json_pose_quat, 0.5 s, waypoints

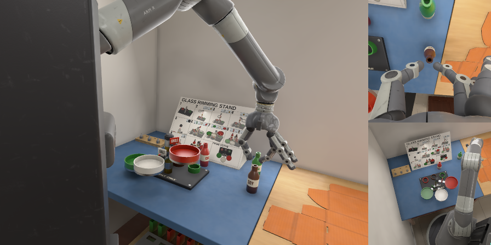R 189 -607 147, 0 0 -100, -68 -73 0, 21, tips 0 -26 175, 30 124 158, 0 19 176, -30 120 161. Base. Camera -484 -129 499, 92 -26 -29, -26 -96 5
{"arm": {"position": [0.189, -0.607, 0.147], "rotation": [0.001, -0.931, 0.365, 0.003], "gripper": 0.021, "thumb": [0.000, -0.026, 0.175], "index": [0.030, 0.124, 0.158], "middle": [0.000, 0.019, 0.176], "ring": [-0.030, 0.120, 0.161]}, "base": [0.000, 0.000, 0.000]}

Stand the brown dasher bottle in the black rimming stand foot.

{"arm": {"position": [0.190, -0.608, 0.113], "rotation": [-0.002, -0.931, 0.365, 0.000], "gripper": 0.023, "thumb": [0.000, -0.024, 0.176], "index": [0.030, 0.125, 0.157], "middle": [0.000, 0.021, 0.178], "ring": [-0.030, 0.125, 0.157]}}
